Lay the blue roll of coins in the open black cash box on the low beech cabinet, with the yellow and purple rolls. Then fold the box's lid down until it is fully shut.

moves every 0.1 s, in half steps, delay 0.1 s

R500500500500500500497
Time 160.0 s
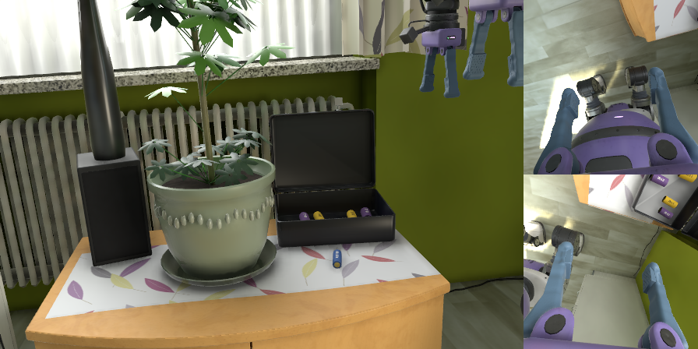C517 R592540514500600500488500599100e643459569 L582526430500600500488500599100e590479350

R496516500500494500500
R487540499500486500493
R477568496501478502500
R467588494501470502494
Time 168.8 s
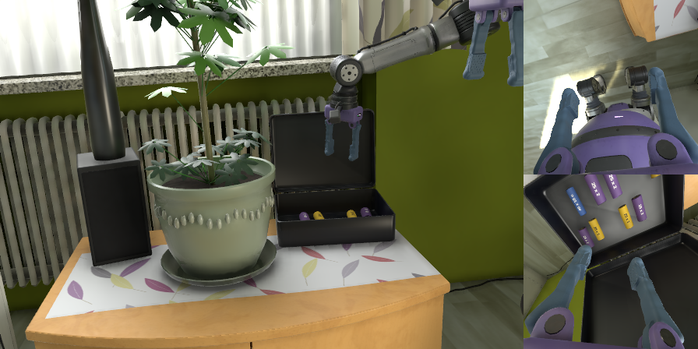C517 R546582564495599511424489564055e626503558 L582526430500600500488500599100e590479350

R481432538504536505504
R481432538506536504500
R481430538505534502503
R480432542503534503500
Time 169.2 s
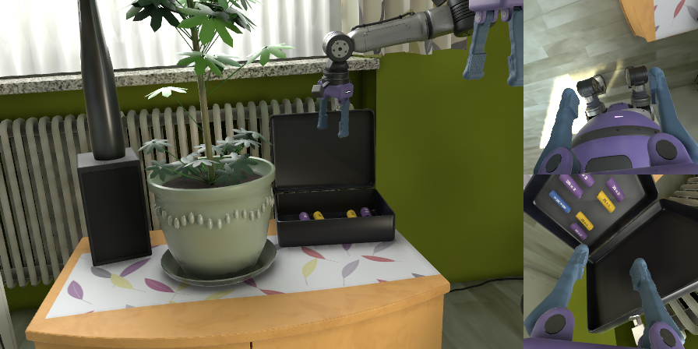C517 R542567572495599516444484581063e624499559 L582526430500600500488500599100e590479350

R482438546504536505504
R485450549506536504500
R491450558508536503503
R498454564504532500500
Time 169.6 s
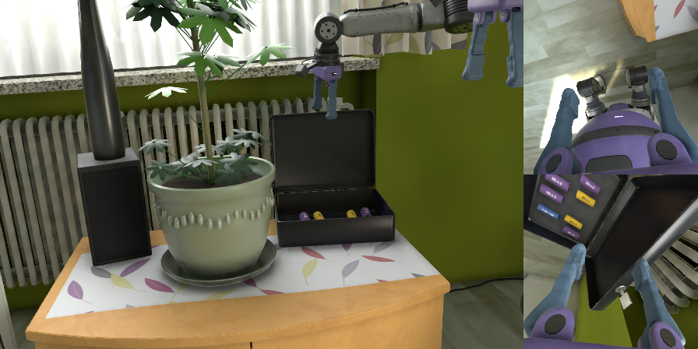C517 R538557581495598519469480593070e620497558 L582526430500600500488500599100e590480350

R508458572504528499503
R516462573501524497500
R521474563497520497500
R521478546492508497500
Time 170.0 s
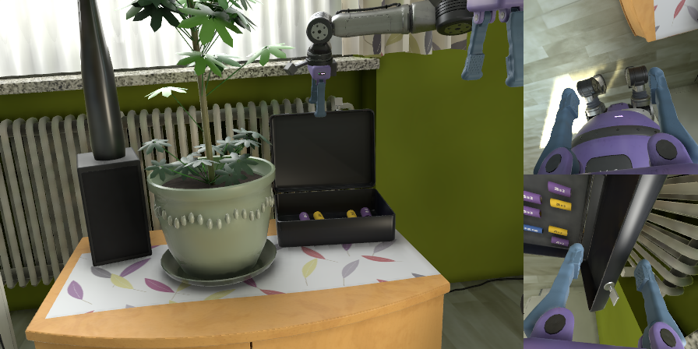C517 R535556591497596528496472596076e614497554 L582526430500600500488500599100e590479350

hold
hold
hold
R511512511497492499500
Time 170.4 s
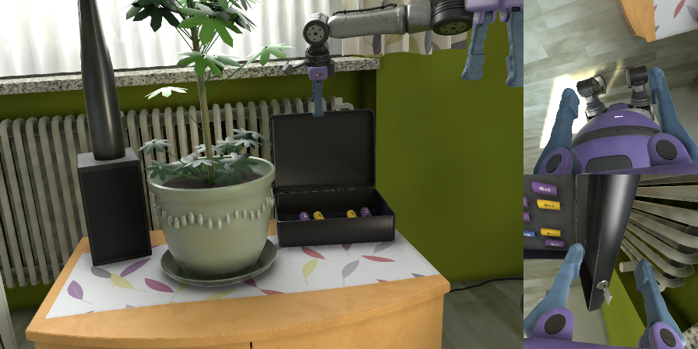C517 R535556594500595531503469595076e612497553 L582526430500600500488500599100e590479350

R505544507508492499500
R502554499504492500500
R499548498503490501500
R500528500
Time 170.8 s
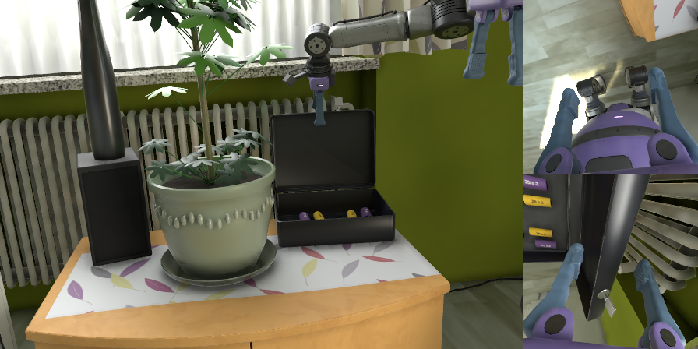C517 R536564596501593537501463593076e611501550 L582526430500600500488500599100e590479350

hold
hold
hold
R501498476504500500500
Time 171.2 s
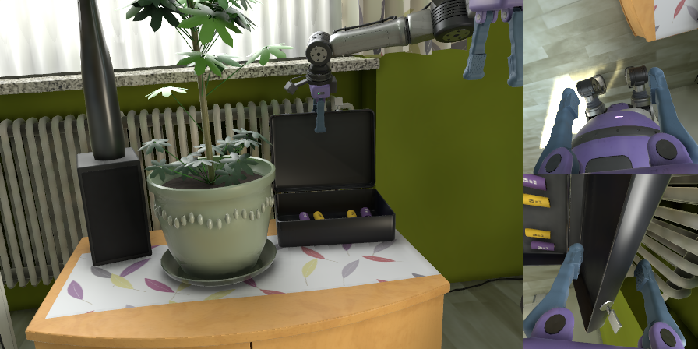C517 R536566595500593537499463593076e611501550 L582526430500600500488500599100e590479350

R501496448509500501500
R502498426513500499500
R502504409515500500500e512508504
R501518400515500500500
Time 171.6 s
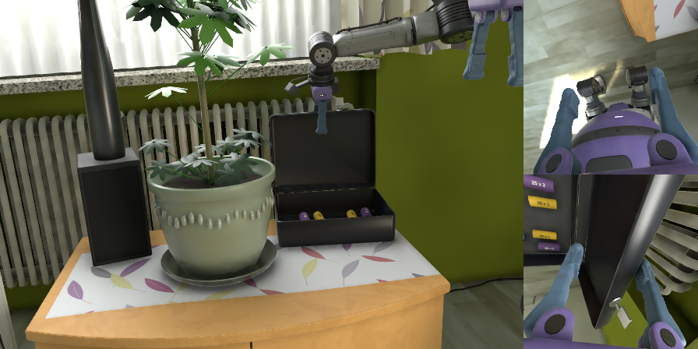C517 R536565586500590543499457590076e615503552 L582526430500600500488500599100e590479350

R501530400513500499500
R502540402513500499500
R501544407515500500500
R500548414517500500500
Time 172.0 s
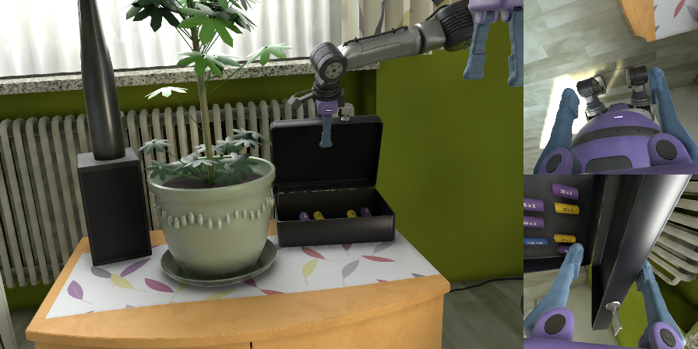C517 R536570565499584554499446584076e614507549 L582526430500600500488500599100e590479350

R500554420517500500500
R502560430517500500500
R502566441517500500500
R500564457515500500500
